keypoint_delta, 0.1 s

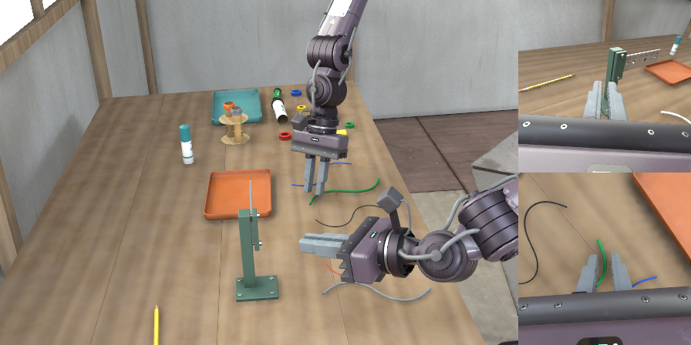R 75 649 1217, -17 95 -26, -84 0 55, 17. L 43 535 825, -84 17 51, 52 0 85, 7. Camera 674, -3 44 90, 100 6 0

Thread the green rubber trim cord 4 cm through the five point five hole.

R500511500499500499499499499 L501500500502499504497499497
